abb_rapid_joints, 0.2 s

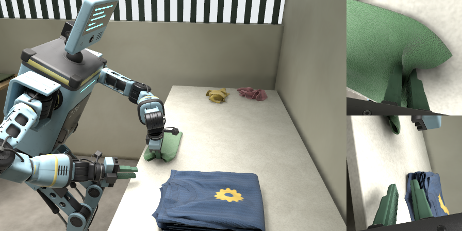R joints 95 85 -114 134 -60 -33 42, 435 -276 852, 85 46 -26, 30 0 95, 20. L joints 102 -14 -83 59 63 -105 70, 502 -82 820, 3 28 -96, 0 -96 -28, 9. Torso joints 383. Base. Camera 710 -1224 1540, -11 90 -41, 99 13 0
T_ROB_R: MoveAbsJ [94.7,85.2,-114.2,134.0,-59.9,-32.9,42.0], vmax, fine, tool0;
T_ROB_R: g_MoveTo 20.3;
T_ROB_L: MoveAbsJ [101.8,-14.0,-82.9,58.5,63.4,-105.4,70.2], vmax, fine, tool0;
T_ROB_L: g_MoveTo 8.6;
Set_torso [383.1];
Set_base [0.0,0.0,0.0];

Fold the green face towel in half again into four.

T_ROB_R: MoveAbsJ [94.7,85.2,-114.2,133.9,-59.9,-32.9,42.0], vmax, fine, tool0;
T_ROB_L: MoveAbsJ [101.6,-13.3,-82.6,59.7,63.5,-105.1,70.5], vmax, fine, tool0;
T_ROB_L: g_MoveTo 4.3;
Set_base [0.0,0.1,0.0];
